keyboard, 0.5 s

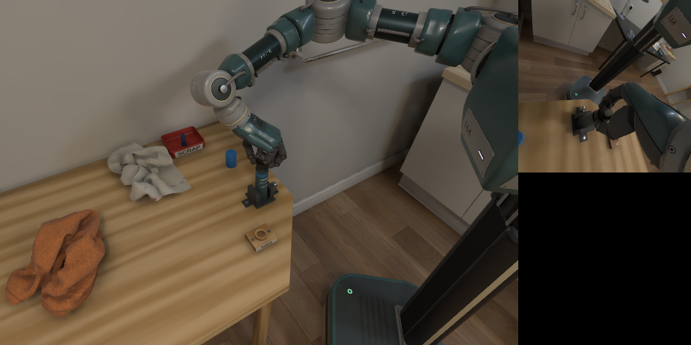R 28 536 577, 0 100 1, 100 0 -7, 24, tips 16 27 124, 24 65 125, 7 67 124, -10 43 56, -22 42 51. Base. Camera 1469, 3 71 71, 100 -4 0

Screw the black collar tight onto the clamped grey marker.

> d2 f1 e60 x15
